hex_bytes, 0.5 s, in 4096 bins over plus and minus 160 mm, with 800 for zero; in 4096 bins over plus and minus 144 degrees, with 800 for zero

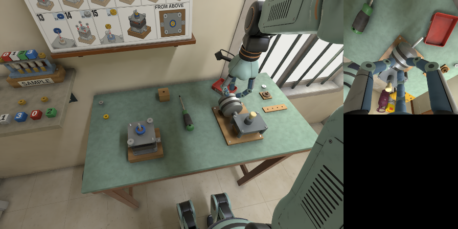R 228 429 417, 0 100 -1, 92 1 38, 29, tips 0 -22 147, 19 12 146, -20 11 147. Base. Camera 571, 0 81 59, 100 0 0

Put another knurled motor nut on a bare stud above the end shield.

94EE7B97F80480177ACC3800800800800800800800800800800800800
